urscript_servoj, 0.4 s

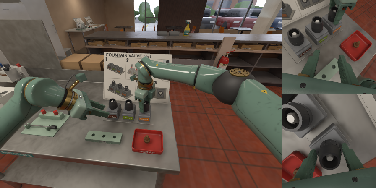R joints 99 13 -98 62 -117 102 -33, 586 -88 83, 0 -1 -100, 77 -64 1, 54. L joints 57 39 -40 113 -130 90 -36, 505 95 156, 28 -65 -70, -91 -41 2, 40. Torso joints 334. Base. Head -7 36. Camera 155 -11 485, 80 -10 -59, -13 -99 0
servoj([1.7267, 0.2231, -1.7143, 1.0841, -2.0371, 1.7742, -0.5763]) # right
rq_move(130) # right
servoj([1.0021, 0.6773, -0.6943, 1.9679, -2.2655, 1.5708, -0.6322]) # left
rq_move(162) # left
set_torso([0.334])
set_base([0.000, 0.000, 0.0000])
set_head([-0.1279, 0.6352])

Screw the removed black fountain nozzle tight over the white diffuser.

servoj([1.7685, 0.2159, -1.7961, 1.0860, -1.9424, 1.7148, -1.4136]) # right
set_base([0.000, 0.000, 0.0001])
